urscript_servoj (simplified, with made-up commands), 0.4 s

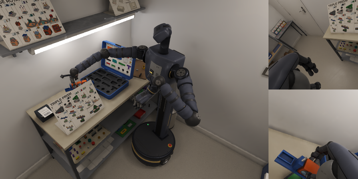R joints 87 42 -113 44 -111 79 -72, 622 -564 182, 1 -1 -100, -15 -99 0, 24, tips 15 28 124, 24 67 125, 6 67 125, -10 43 56, -22 42 51. L joints 58 53 -31 133 70 -101 41, 438 202 388, -1 0 -100, -94 34 1, 21, tips 15 -29 125, 24 -65 125, 7 -65 125, -10 -41 66, -21 -39 60. Torso joints 841. Base. Camera 974 792 1192, -49 -60 -64, -79 62 2
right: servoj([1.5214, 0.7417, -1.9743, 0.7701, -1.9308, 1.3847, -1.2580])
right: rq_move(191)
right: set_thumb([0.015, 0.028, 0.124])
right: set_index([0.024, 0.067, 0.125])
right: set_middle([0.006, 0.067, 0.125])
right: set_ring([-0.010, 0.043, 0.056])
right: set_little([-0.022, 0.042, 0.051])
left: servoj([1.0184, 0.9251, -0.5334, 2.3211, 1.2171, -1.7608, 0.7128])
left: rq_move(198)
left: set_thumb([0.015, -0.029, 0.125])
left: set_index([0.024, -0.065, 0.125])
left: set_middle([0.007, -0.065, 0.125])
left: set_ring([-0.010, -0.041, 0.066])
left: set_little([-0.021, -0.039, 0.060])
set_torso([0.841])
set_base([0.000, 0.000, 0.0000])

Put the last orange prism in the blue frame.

right: servoj([1.5225, 0.7442, -1.9750, 0.7764, -1.9319, 1.3863, -1.2542])
right: rq_move(173)
right: set_thumb([0.015, 0.023, 0.124])
right: set_index([0.024, 0.071, 0.125])
right: set_middle([0.006, 0.071, 0.125])
right: set_ring([-0.010, 0.044, 0.056])
right: set_little([-0.021, 0.042, 0.051])
left: set_thumb([0.015, -0.028, 0.125])
left: set_index([0.024, -0.066, 0.126])
left: set_little([-0.022, -0.039, 0.059])
set_base([0.000, 0.000, -0.0001])
